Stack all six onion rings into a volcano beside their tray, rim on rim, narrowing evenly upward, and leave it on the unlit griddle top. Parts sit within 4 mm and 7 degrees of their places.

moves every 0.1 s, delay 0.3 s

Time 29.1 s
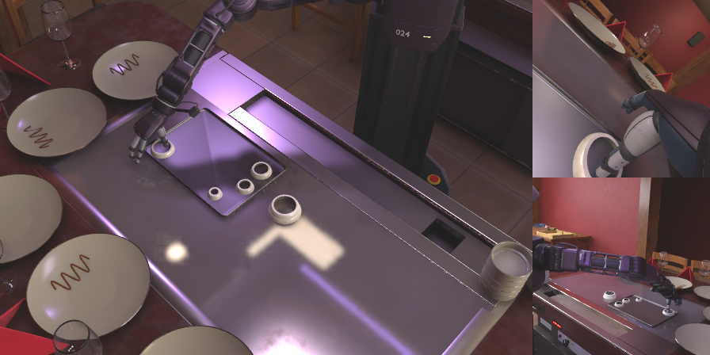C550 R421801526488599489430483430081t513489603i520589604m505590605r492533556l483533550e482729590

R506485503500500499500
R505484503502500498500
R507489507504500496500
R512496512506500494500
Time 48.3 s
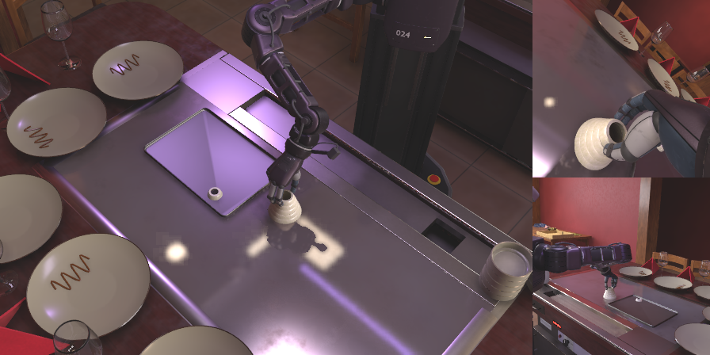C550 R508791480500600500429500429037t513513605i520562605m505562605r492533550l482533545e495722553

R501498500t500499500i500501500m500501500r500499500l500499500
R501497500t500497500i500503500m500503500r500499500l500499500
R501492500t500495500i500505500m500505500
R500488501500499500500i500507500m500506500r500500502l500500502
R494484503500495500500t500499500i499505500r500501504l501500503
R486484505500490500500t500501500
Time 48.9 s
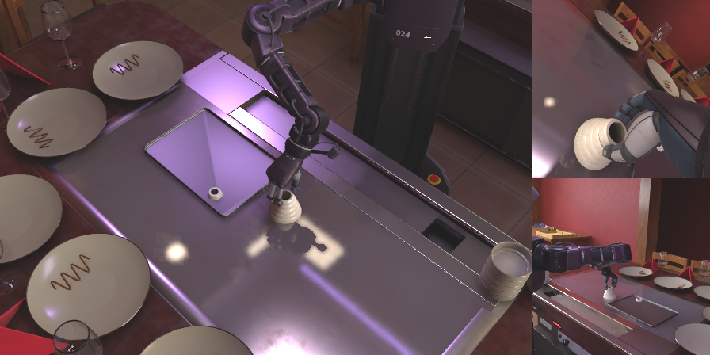C550 R508791480500600500429500429041t513510605i521564605m505564605r492533549l482533545e495722553

R477488507500485500500r500500503
R473492509500482500500l500500501e485493527
R470496510500480500500r500500502l500500502
R469498510500479500500
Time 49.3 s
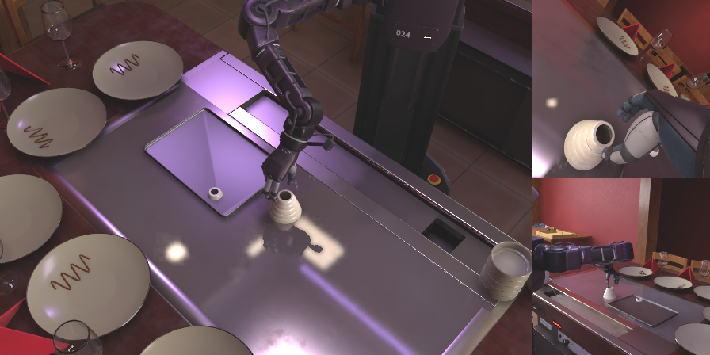C550 R504786481500600500435500424049t513508605i520570605m505569605r492534553l482533547e493720557

R468499510500479500500
R468500510500479500500l500500501
R469500510500479500500
R469502510500479500500
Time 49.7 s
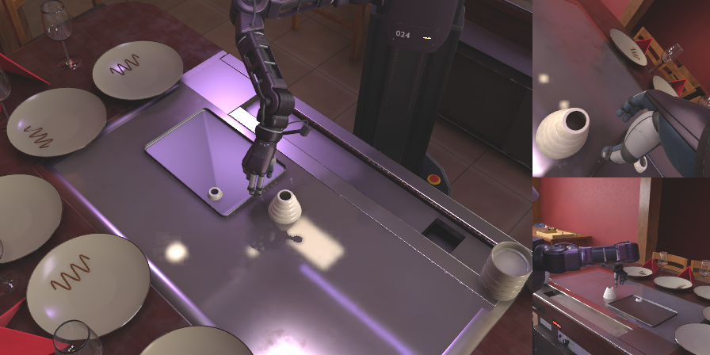C550 R493785484500600501457501410048t513509605i520570605m505569605r492534555l482533549e487718566

R469504509500479500500
R469507509500479501500
R469511509500479501500
R470514510499479500500
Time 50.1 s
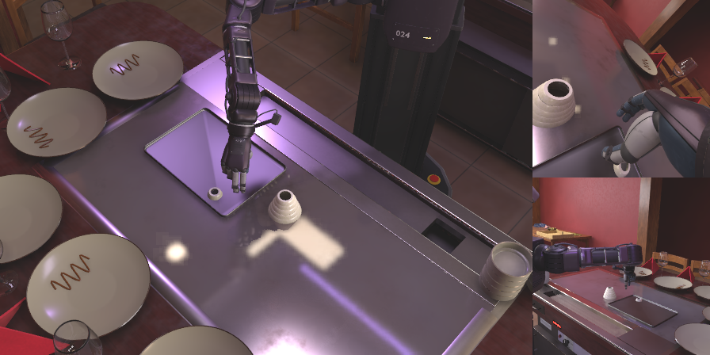C550 R481785488501600501482501402048t513509605i520570605m505569605r492534555l482533550e485719574

R474518509499481500500
R478520507499484500500
R486521505500489501500
R493518503500493501500
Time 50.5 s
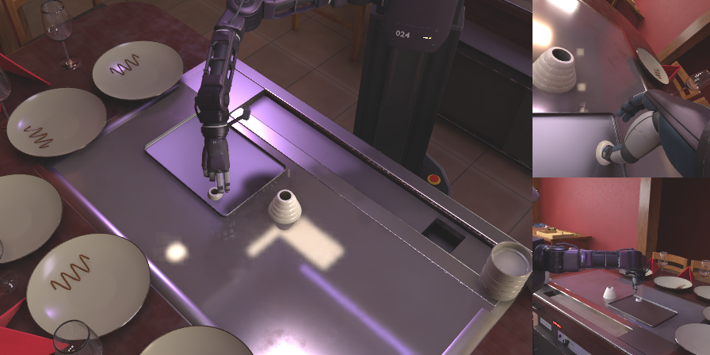C550 R469790491500600501509501400048t513509605i520570605m505569605r492534555l482533550e484725575

R498512502
hold
R501500501500500500500
hold
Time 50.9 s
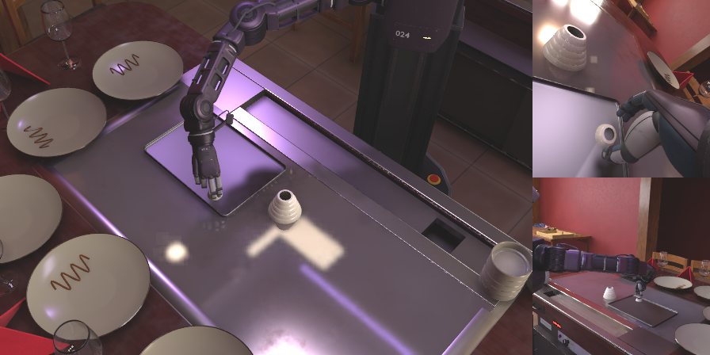C550 R464797493500600500522500402048t513509605i520570605m505569605r492534555l482533550e487732571

hold
R503504499t500503500i500499500m500498500
R504509498t500508500i500496500m500496500r500500498l500501498
R503512498t500502500i500499500m500499500r499500500l500501500
R502510500t500506499i500496499m500496499r500500499l500500499
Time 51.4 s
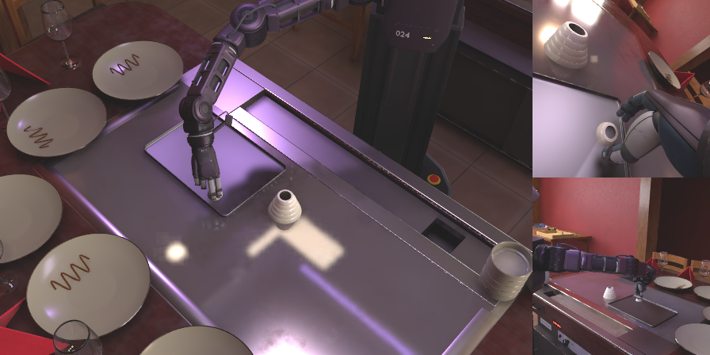C550 R463798493500600500522500403048t513509605i520570605m505569605r492534555l482533550e487733570

R501506501t500499500i500499500m500499500r500500501l500500501
Rr500500501
hold
hold
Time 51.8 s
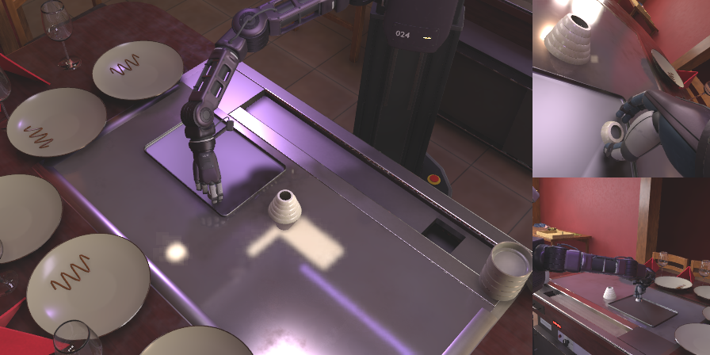C550 R464802493500600500522500403039t513515604i520566605m505566605r492534554l482533549e488736568

Rt500511500i500488500m500488500
Rt500512500
Rt500502500i500499500m500499500
Rt500506498i500500499m500499498r500500499l500500499
Rt500508498m500498498r500500497l501500498
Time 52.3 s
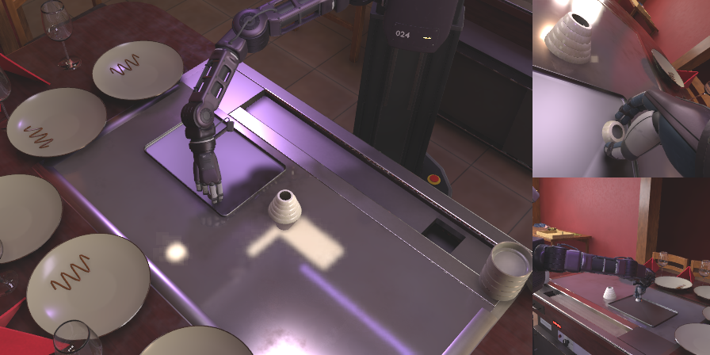C550 R464802493500600500522500403030t513518605i520561606m505560606r492534555l482533550e488736568

Rt500508498i500496499m500495498
R501496500l501500498e501495500
R501490500m500495499r500500498l500500498
R504481499500501500500t500505499r500500498
R508472499500502500500t500504500i499498500m500497500r500500498l500500498
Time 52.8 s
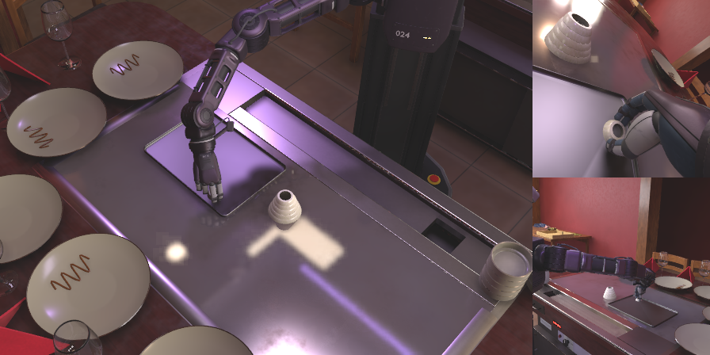C550 R464802493500600500522500403028t513520604i520560605m505560605r492534553l482533548e488736568

R518465496500506500500r500501499
R533463493500510500500t501506499m500497499r500501499l500501499
R547468488500515500500t501508499i500497500m500495499
R555476486500518500500t501508498i500496499r500501499
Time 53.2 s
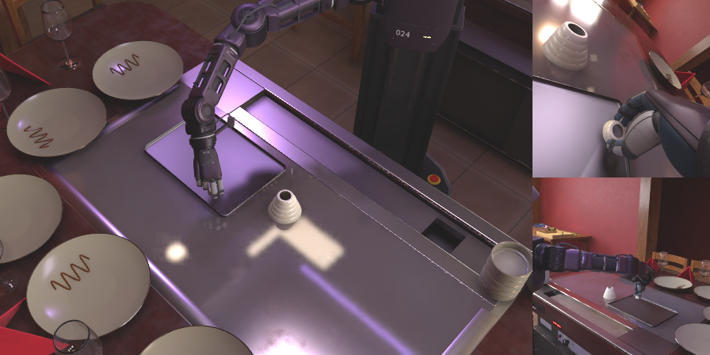C550 R465797492500600500521500402028t513519604i520559605m505560605r492533551l482533546e487732570

R560484484500519499500l500500499e504472490
R561492484500520499500t500508498m500495498r500501499e508477480
R557497485500519499500r500501499
R551501487500517500500
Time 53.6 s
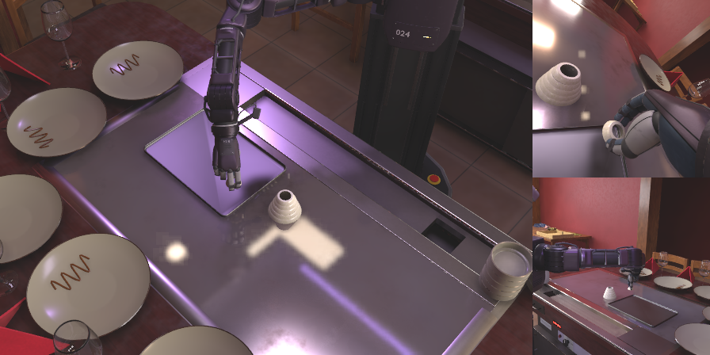C550 R479785488499600500505500400027t513520605i520559605m505559606r492534550l482534545e484721574

R540503490499513500500
R528506493499509500500
R516506496500506500500
R508504498500503500500t500507499
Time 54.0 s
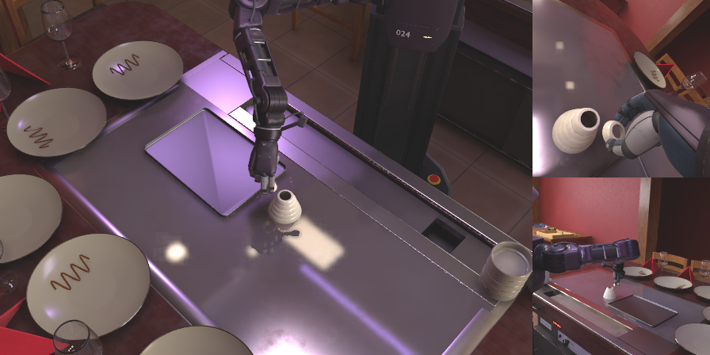C550 R500783482500600501481501402027t513520604i520559605m505559605r492536549l482534544e488715566

Rt500506499i500498500m500496499
Rr500499501l501500501
hold
R501500501
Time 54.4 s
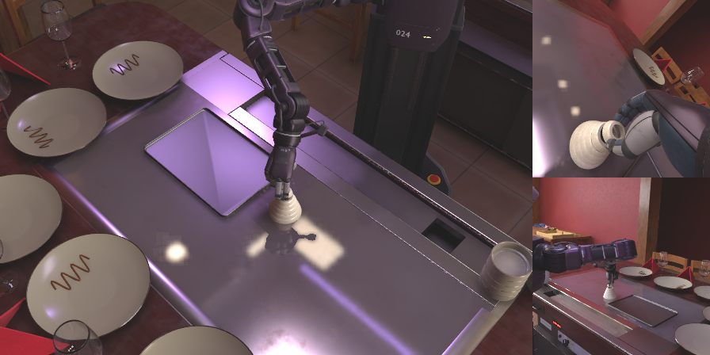C550 R508786480500600500472500404027t513520604i520559605m505559605r492536549l482534544e490716561

R501503501
R501506502
R501507501
R501505501
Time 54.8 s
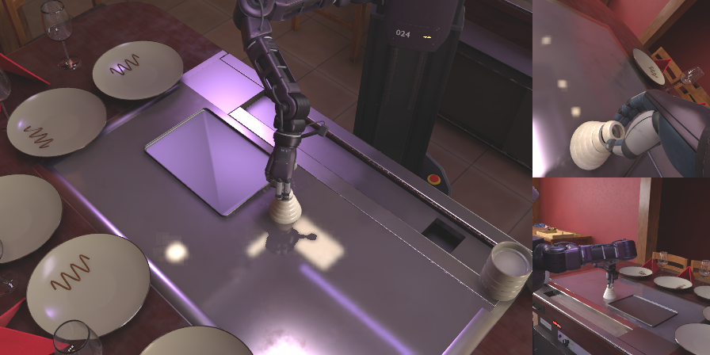C550 R508786480500600500472500404027t513519605i520559605m505559605r492535550l482534545e490717561

hold
R501501501
hold
hold
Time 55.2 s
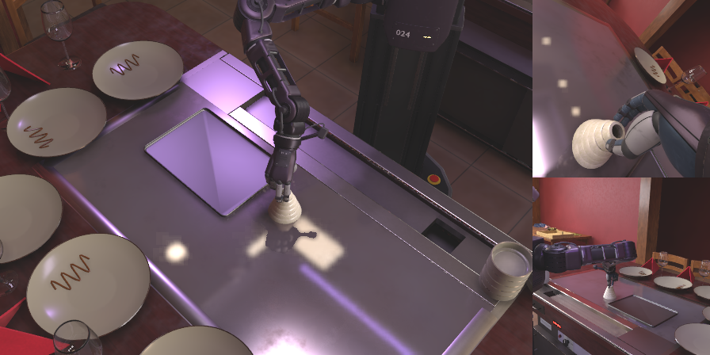C550 R508788480500600500472500404027t513519605i520559605m505559605r492535550l482534545e490718561

R501500500t501505499m500497499
R501499500t500502500i500499500m500499500
Rt500499500i500501500m500501500
R501497501t500497500i500503500m500503500
R501494501t500495500i500506500m500505500
R501488501t500485500i500516500m500515500r500500502l500500501
R502479501t500487500i500513500m500513500r500498503
R504470502r500498503e499483504
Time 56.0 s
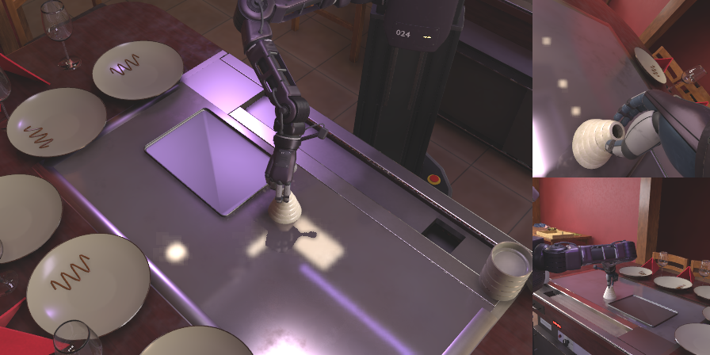C550 R508788480500600500472500404030t513518605i520560605m505561606r492535550l482534545e490718561

R508463508r500499503l500500501
R515459514l500500501
R522460522l500500501
R527466527r500500501l500500501
